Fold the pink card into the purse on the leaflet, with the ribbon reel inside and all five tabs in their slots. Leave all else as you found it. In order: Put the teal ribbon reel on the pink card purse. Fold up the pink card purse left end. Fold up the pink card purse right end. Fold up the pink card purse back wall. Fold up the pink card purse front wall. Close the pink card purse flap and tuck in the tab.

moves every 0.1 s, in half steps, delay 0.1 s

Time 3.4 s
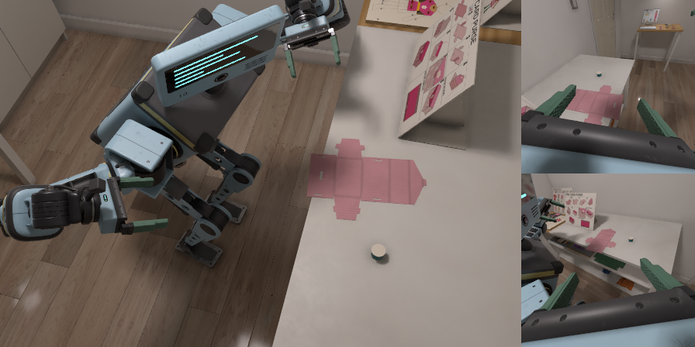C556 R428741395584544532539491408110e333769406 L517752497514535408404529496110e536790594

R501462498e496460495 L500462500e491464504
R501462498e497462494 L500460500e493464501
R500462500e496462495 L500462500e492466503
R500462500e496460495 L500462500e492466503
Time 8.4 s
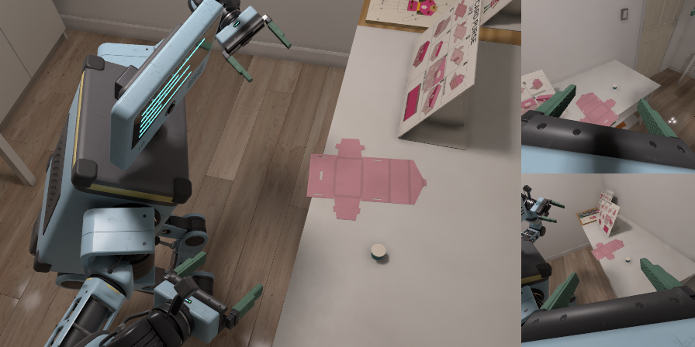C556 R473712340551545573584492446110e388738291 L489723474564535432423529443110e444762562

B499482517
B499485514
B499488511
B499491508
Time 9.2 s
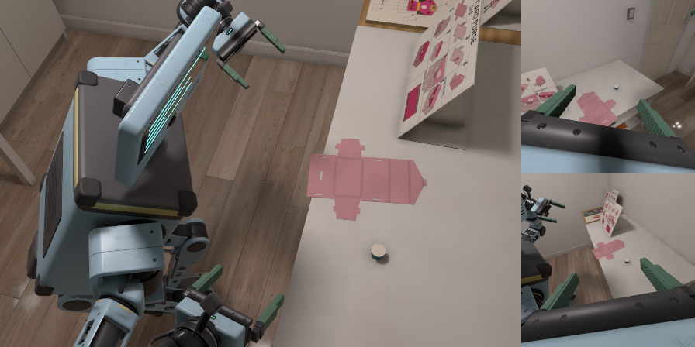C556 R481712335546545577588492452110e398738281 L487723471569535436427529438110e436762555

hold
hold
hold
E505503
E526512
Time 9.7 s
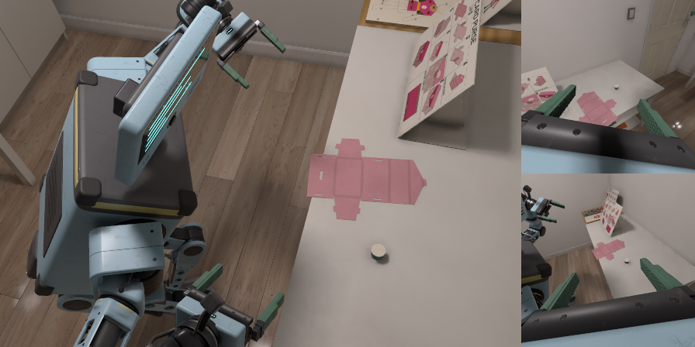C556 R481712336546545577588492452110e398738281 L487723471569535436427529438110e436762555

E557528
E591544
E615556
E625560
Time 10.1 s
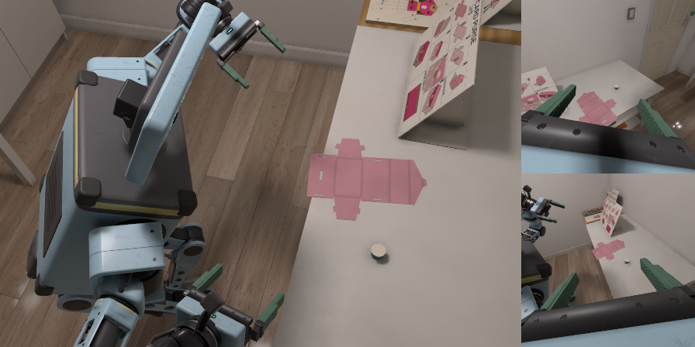C556 R480712335546545577588492452110e398738281 L487723471569535436427529438110e436762555

E617556
E592545
E556528
hold
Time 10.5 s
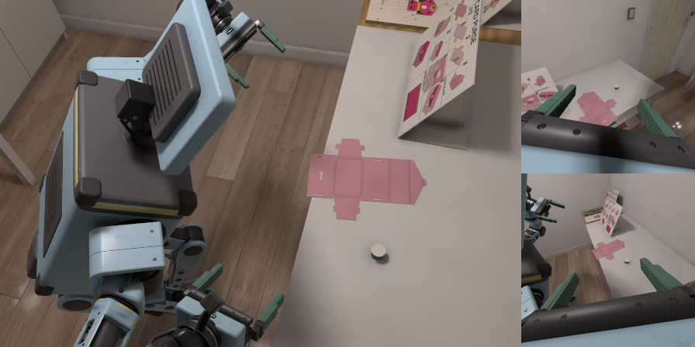C556 R481712336546545577588492452110e398738281 L487723471569535436427529438110e436762555

hold
hold
hold
hold
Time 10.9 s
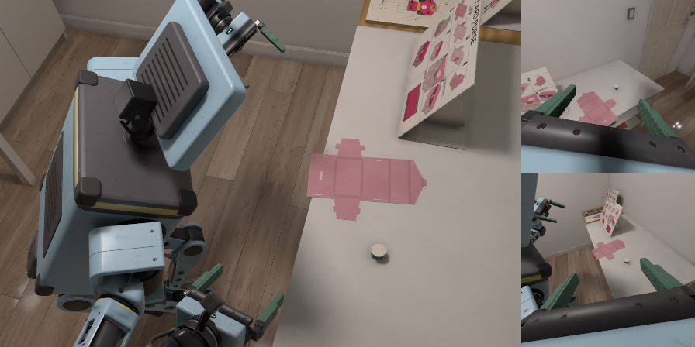C556 R481712335546545577588492452110e398738281 L487723471569535436427529438110e436762555

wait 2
L504502500499500502500
L513506499498498506500
L529512498496496511500
L543520500496494516500e512496492
L555530498496492522500e514494493
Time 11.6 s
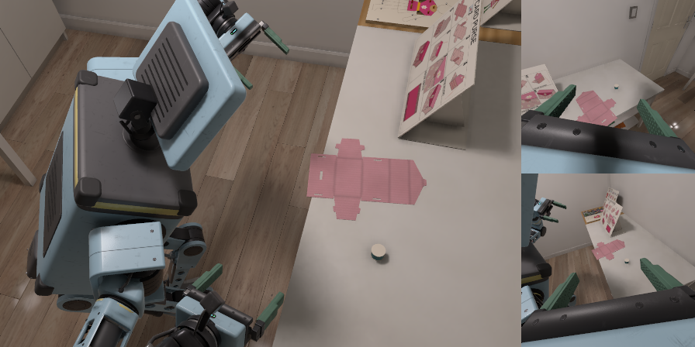C556 R480712336546545577588492452110e398738281 L490724471568537437427525436110e437762554

L567540499494490526500e518494488
L578554499495486530500e524496482
L584566499496482533500e528494479
L590582501499480534500e528494479
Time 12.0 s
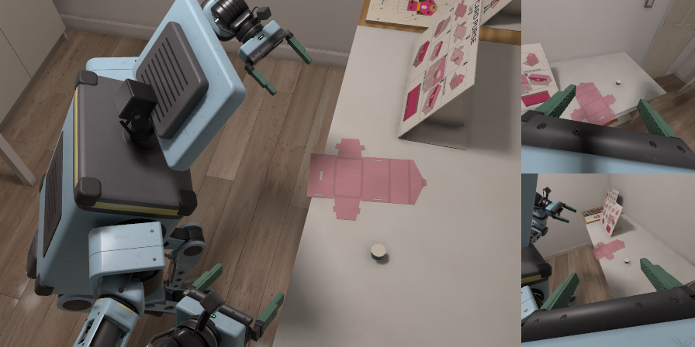C556 R480712336546545577588492452110e398738281 L505733471564548440429508430110e442761552

L590594506501478535500e529494477
L587606513505474536500e529494475
L583616520508472535500e527492476
L575620528511472532500e524492477
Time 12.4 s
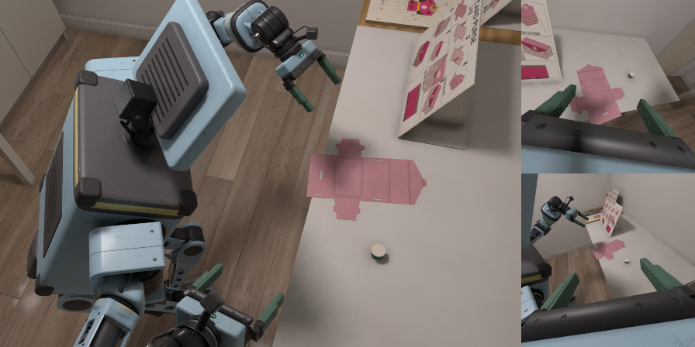C556 R481712335546545577588492452110e398738281 L525753472558565451442490419110e448760547

L565620537514470529500e524492477
L556612544518470524500e521492478
L545604548520472521500e522494477
L538590551519474518500e519492480
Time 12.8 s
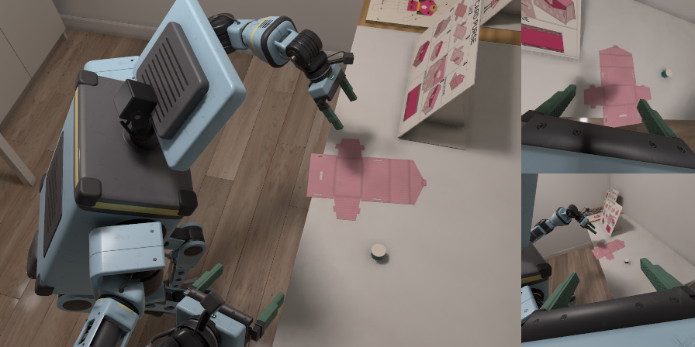C556 R481712335546545577588492452110e398738281 L540779480550581470464488407110e453759542

L530578550516476513500e515492484
L522562547515480510500e509492488
L514546540514486508500e509494488
L510530530511490504500e505496493
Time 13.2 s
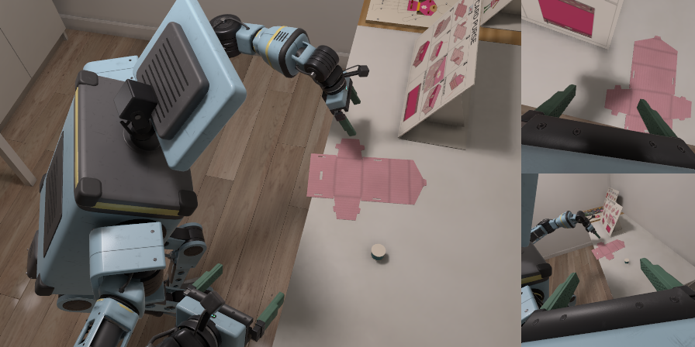C556 R481712336546545577588492452110e398738281 L546797491544589489482497402110e457757538

L506518517506492502500
L502506507
hold
L500500500
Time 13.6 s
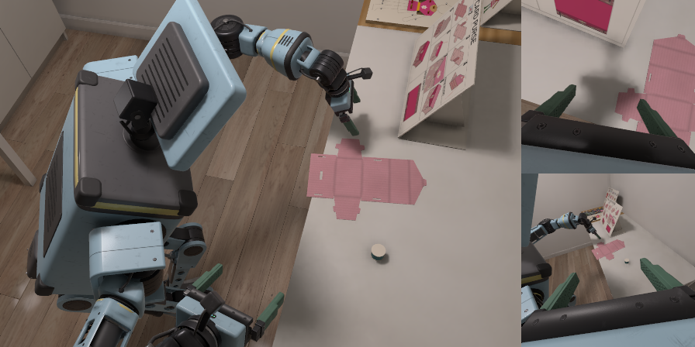C556 R481712335546545577588492452110e398738281 L548801496542591496488502401110e458757537

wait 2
R504502500
R516508498502502501500
R532516495503504503500e522508494
R549524496504504506500e537514489
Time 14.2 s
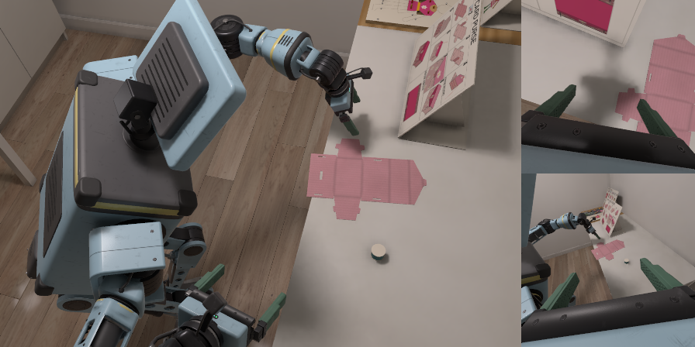C556 R482712335546544577587493452110e399738281 L548801496542590496488501401110e458757537

R566536496508504507500e546516488
R580548499507506509500e556520488
R592558506504508510500e566520490
R602570514504508512500e574520493
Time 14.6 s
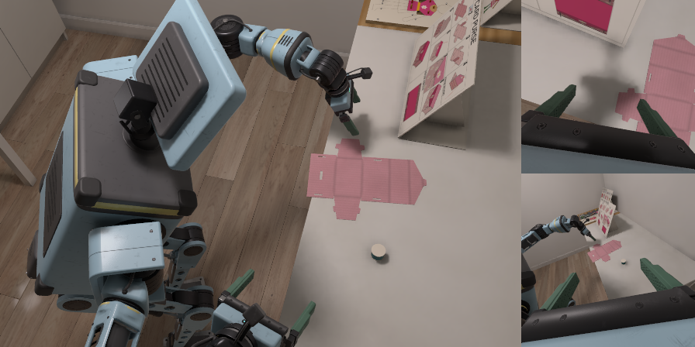C556 R496720335546544577586500449110e409742279 L548801496542590496488502401110e458757537

R608584526504508512500e583526496
R612594538501508513500e592528502
R609602552497506512500e596526508
R603610565494504510500
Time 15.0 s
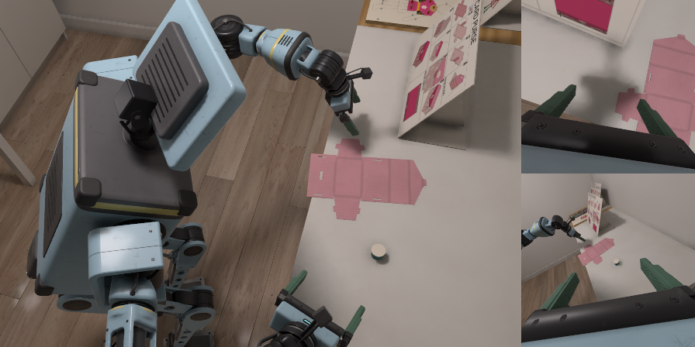C556 R519738341546546576583509444110e428747278 L548801496542590496488502401110e458757537

R594612574492504510500
R583616584490502509500e594524529 Le500502500
R570612590488498504500e589520535
R556604593487496501500e585516540
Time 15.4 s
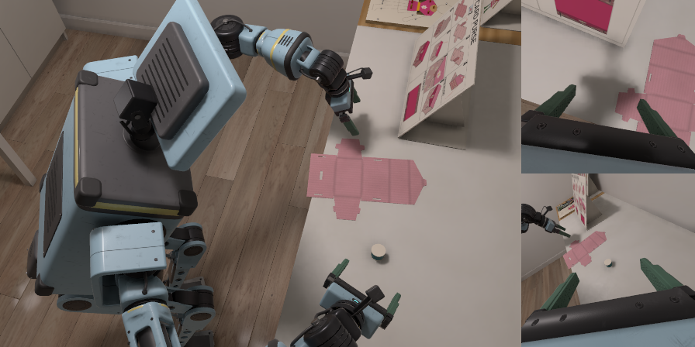C556 R540763358543554572581513442110e449753283 L548801496542590496488502401110e458757537

R543604592487496501500e574514540
R532590588486494499500
R520578581486492497500
R513568572489492496500e546510535
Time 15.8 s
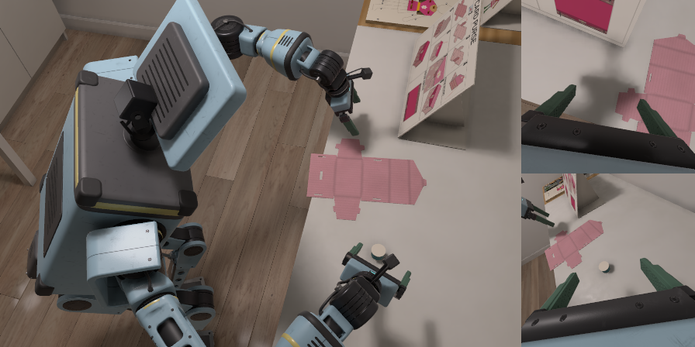C556 R549784378540562568583507445110e466757293 L548801496542591496488502401110e458757537

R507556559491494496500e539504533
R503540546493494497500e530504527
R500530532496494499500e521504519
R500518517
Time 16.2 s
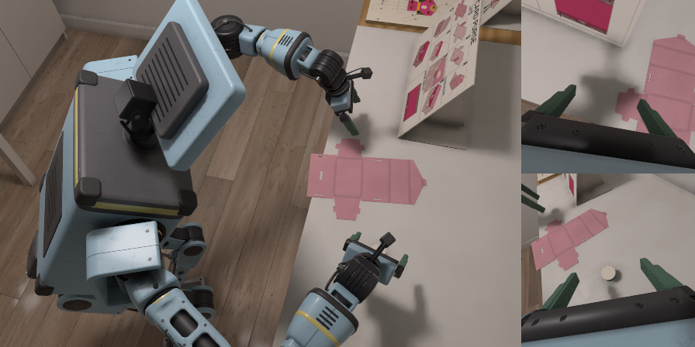C556 R551797392538565566586501450110e475758300 L548801496542590496488501401110e458757537

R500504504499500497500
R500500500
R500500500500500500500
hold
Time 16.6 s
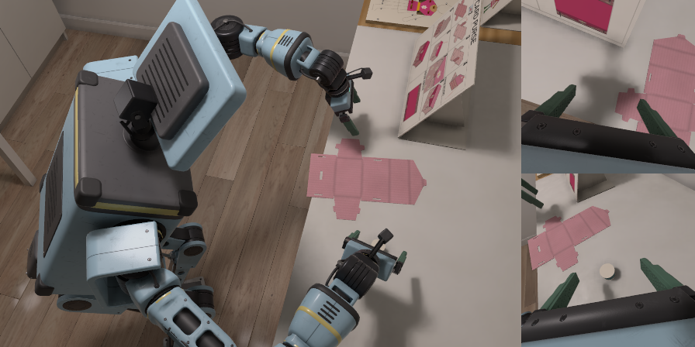C556 R551799394538566566587499451110e477759302 L548801496542590496488502401110e458757537

hold
R501506513500500500460 L500500500500500500460
R503514529500500500460 L500500500500500500460
R505522543500500500462 L500500500500500500460
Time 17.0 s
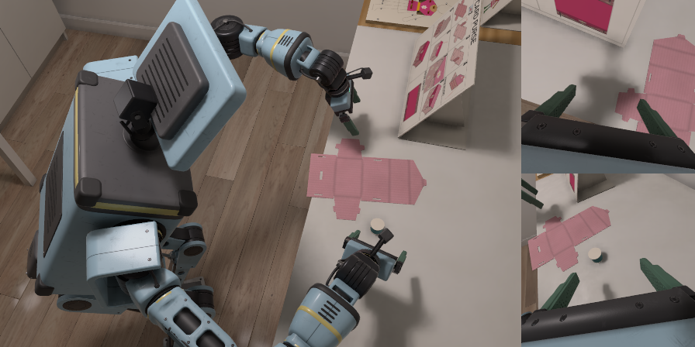C556 R551800395537566566587500451102e477759302 L548801496542590496488502401108e458757537

R506526550 L500500500500500500460
R505534541 L500500500500500500460
R505542526 L500500500500500500460
R503542514 L500500500500500500460
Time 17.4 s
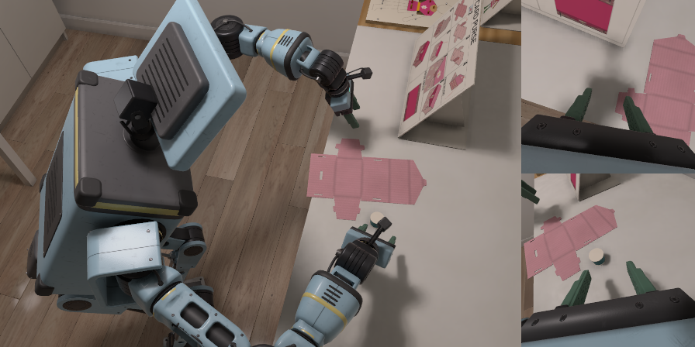C556 R552805404537566566587500451064e482762308 L548801496542590496488502401050e458757537

R503538508 L500500500500500500464
R504528506500500500500
R501520503
hold
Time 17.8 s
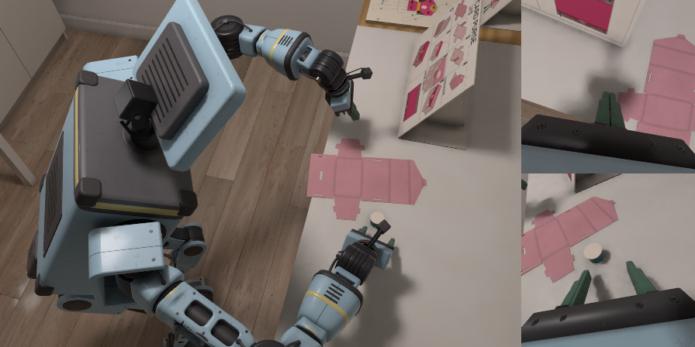C556 R553814407537566566587500451064e484765311 L548801496542591496488502401000e458757537

R500502500
hold
hold
R500484500500500500506
R501468503e503480499
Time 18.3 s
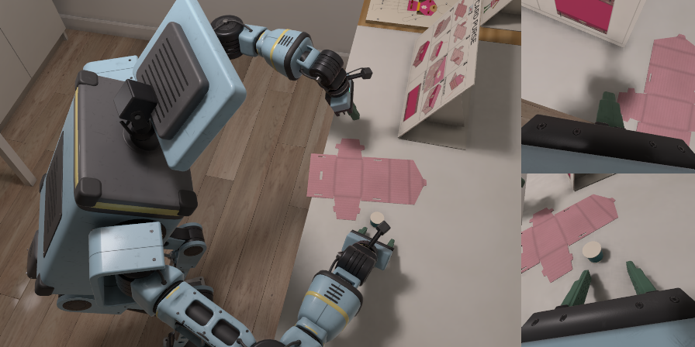C556 R553815407537566566587500451064e484766311 L548801496542590496488502401000e458757537

R502458505
R501460509
R500470522
R503484536
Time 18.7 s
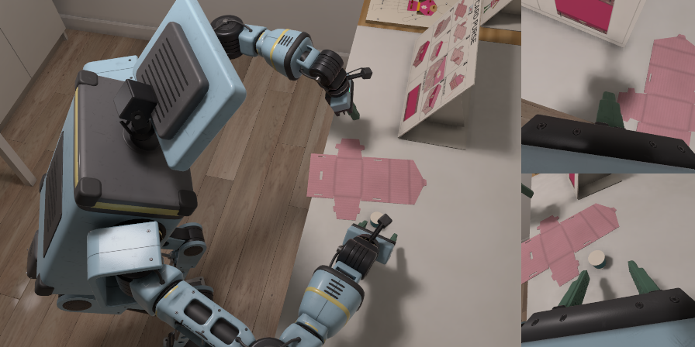C556 R553807408537566566587500451070e485762311 L548801496542590496488502401000e458757537

R504496545
R503502546
R503514536
R502528522
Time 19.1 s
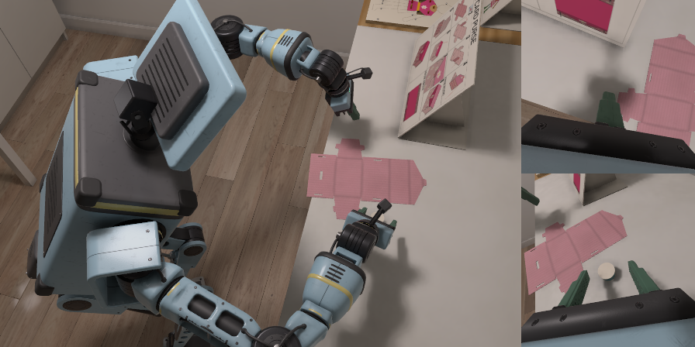C556 R553805417537566566587500451070e489762317 L548801496542591496488502401000e458757537

R502538512
R502538505
R502530501
R500518500
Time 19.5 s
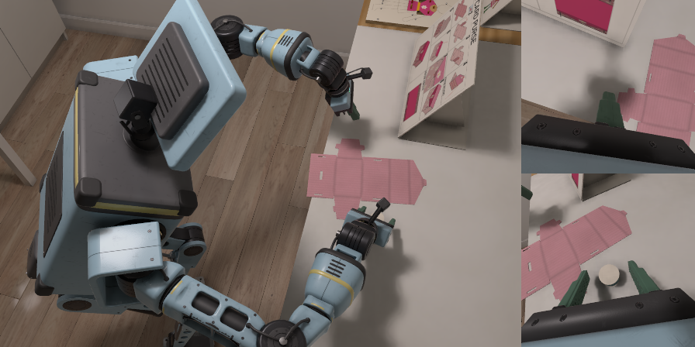C556 R554812420537566566587500451070e490765321 L548801496542591496488502401000e458757537

R499508502
hold
hold
hold
